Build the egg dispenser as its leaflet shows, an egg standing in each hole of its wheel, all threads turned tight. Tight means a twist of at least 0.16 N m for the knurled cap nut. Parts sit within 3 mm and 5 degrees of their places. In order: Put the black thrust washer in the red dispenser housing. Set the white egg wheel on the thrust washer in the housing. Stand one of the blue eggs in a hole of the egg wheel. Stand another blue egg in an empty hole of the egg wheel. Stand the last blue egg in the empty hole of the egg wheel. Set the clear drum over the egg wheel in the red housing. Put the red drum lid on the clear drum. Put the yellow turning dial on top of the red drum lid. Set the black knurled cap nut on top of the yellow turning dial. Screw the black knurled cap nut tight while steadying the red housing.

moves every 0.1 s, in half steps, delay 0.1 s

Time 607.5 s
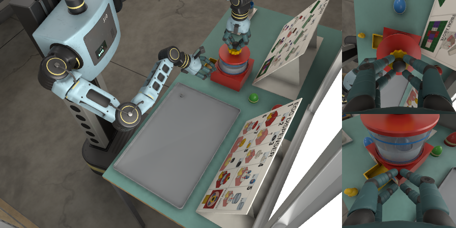C557 R525751466575563518524500403003t519490631i519510631m481509631r481491631e445720390 L550719471501600500594499466021t518518631i519481631m481482631r481518631e500678528

L498500500500454500500t500499500i500502500r500499500
L498500500500408500500
Ri500502501 L498500500500374500500i500501500
L498500498500356500500e501498492
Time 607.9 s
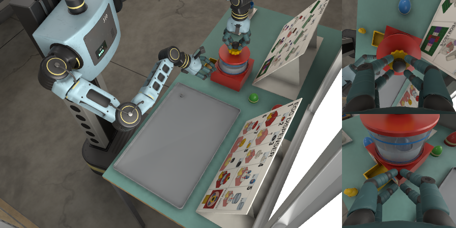C557 R525751466575563518524500403003t519490631i519510630m481509631r481491631e445720390 L550719471501600500600499494020t518518631i519482631m481482631r481518631e500678528

Rt499498501 L498500498500350500500
Ri500503502 L498498500500348500500
L498498500500348500500
L498500500500348500500e501498494
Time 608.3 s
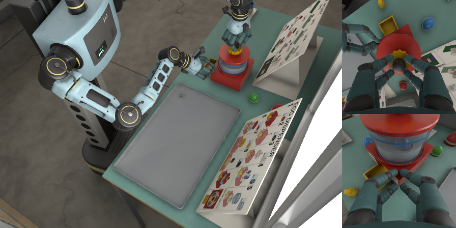C557 R525751466575563518524500403003t519490631i519510631m481509631r481491631e445720390 L550719471500600500573500568019t518518631i519482631m481482631r481518631e501678528

L498500500500348500500
L498500500500348500500
L498498500500348500500
L498500500500348500500e500500498
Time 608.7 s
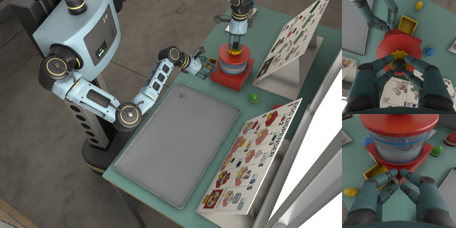C557 R525751466575563518524500403003t519490631i519509631m481509631r481491631e445720390 L550719471500600500499500600019t518518631i519482631m481482631r481518631e501678528

Ri500504502 L498500500500346500500
L498500500500346500500
L498500500500346500500
L498498500500348500500e500498498
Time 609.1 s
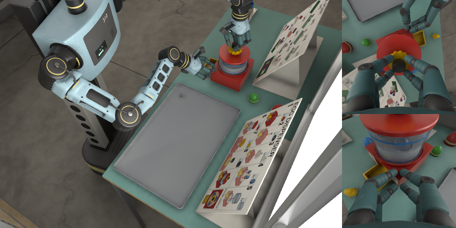C557 R525751466575563518523500403003t519490631i519509631m481509631r481491631e445720390 L550719471499600500425499566019t518518631i519482631m481482631r481518631e501679528

L498498500500348498500
Ri500505502 L500498500500348498500
Rt498499501 L498500500500348498500
L498500500500348500500e500498498
